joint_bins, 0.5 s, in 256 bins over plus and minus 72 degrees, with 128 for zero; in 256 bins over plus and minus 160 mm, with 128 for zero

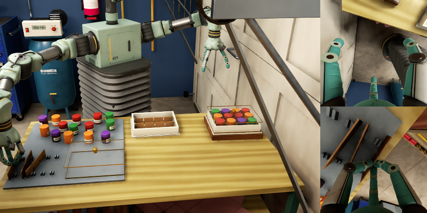R joints 96 71 -115 45 -103 93 -114, 415 -709 44, -1 0 -100, -52 -85 1, 2, tips 0 -11 146, 6 4 147, -8 5 146. L joints 114 51 -100 97 -114 120 -73, 490 305 235, 0 0 -100, 22 -98 0, 142, tips 0 82 147, 71 -41 147, -71 -41 147. Torso joints 287. Base. Camera 1525 -884 769, -69 56 -45, 63 78 0

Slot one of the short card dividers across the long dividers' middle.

137 130 126 132 121 135 128 0 128 133 125 122 124 124 134 124 123 128 128 128 128 128 128 128 255 128 128 128 128 128 128 128 128 128 128 128 128 128
